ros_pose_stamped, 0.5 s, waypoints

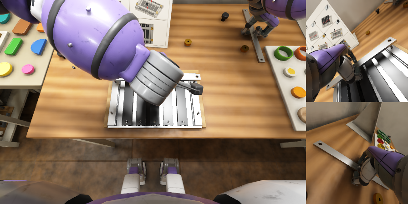R 598 -410 -4, 0 0 -100, -2 -100 0, 15, tips 17 26 107, 17 69 108, 6 43 74, -10 40 66. L 364 -12 44, 5 6 -100, -100 4 -5, 7, tips 19 -31 106, 19 -62 108, 6 -45 63, -11 -43 56. Base. Head 0 69. Camera 131 0 435, 36 0 -93, 0 -100 0
right_pose: {position: {x: 0.5981, y: -0.4098, z: -0.0041}, orientation: {x: 1.000, y: -0.009, z: 0.001, w: 0.000}}
right_gripper: {position: 0.0153}
right_thumb: {thumb_x: 0.0172, thumb_y: 0.0256, thumb_z: 0.1065}
right_index: {index_x: 0.0170, index_y: 0.0687, index_z: 0.1075}
right_middle: {middle_x: 0.0060, middle_y: 0.0431, middle_z: 0.0737}
right_ring: {ring_x: -0.0099, ring_y: 0.0401, ring_z: 0.0663}
left_pose: {position: {x: 0.3640, y: -0.0118, z: 0.0444}, orientation: {x: -0.693, y: 0.720, z: 0.006, w: 0.040}}
left_gripper: {position: 0.0075}
left_thumb: {thumb_x: 0.0189, thumb_y: -0.0312, thumb_z: 0.1058}
left_index: {index_x: 0.0190, index_y: -0.0625, index_z: 0.1080}
left_middle: {middle_x: 0.0065, middle_y: -0.0449, middle_z: 0.0627}
left_ring: {ring_x: -0.0108, ring_y: -0.0432, ring_z: 0.0558}
base: {forward: 0.0000, left: 0.0000, turn_left: 0.000}
head: {pan: -0.001, tilt: 1.200}

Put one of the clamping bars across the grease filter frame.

right_pose: {position: {x: 0.5980, y: -0.4102, z: -0.0055}, orientation: {x: 1.000, y: -0.009, z: 0.000, w: -0.001}}
right_gripper: {position: 0.0163}
right_thumb: {thumb_x: 0.0174, thumb_y: 0.0248, thumb_z: 0.1065}
right_index: {index_x: 0.0165, index_y: 0.0702, index_z: 0.1090}
right_ring: {ring_x: -0.0099, ring_y: 0.0396, ring_z: 0.0659}
left_pose: {position: {x: 0.3639, y: -0.0119, z: 0.0329}, orientation: {x: -0.693, y: 0.719, z: 0.009, w: 0.043}}
left_gripper: {position: 0.0000}
left_thumb: {thumb_x: 0.0189, thumb_y: -0.0402, thumb_z: 0.1028}
left_index: {index_x: 0.0203, index_y: -0.0499, index_z: 0.1009}
left_ring: {ring_x: -0.0108, ring_y: -0.0433, ring_z: 0.0558}
base: {forward: -0.0003, left: 0.0001, turn_left: 0.000}
